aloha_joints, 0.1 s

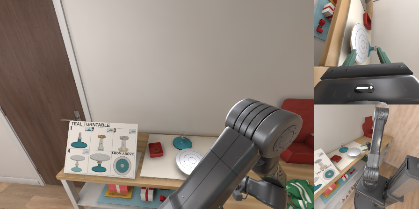R joints 75 44 89 64 92 -42, 320 -323 1009, 78 55 -29, 29 9 95, 64. Torso joints 478. Base. Camera -78 -12 1554, 91 -9 -41, -10 -100 0
[1.316, 0.773, 1.556, 1.111, 1.612, -0.731, 0.58, 0.478, 0.000, 0.000, 0.000]

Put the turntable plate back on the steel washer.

[1.372, 0.834, 1.611, 1.202, 1.580, -0.884, 0.58, 0.478, 0.000, 0.000, 0.000]
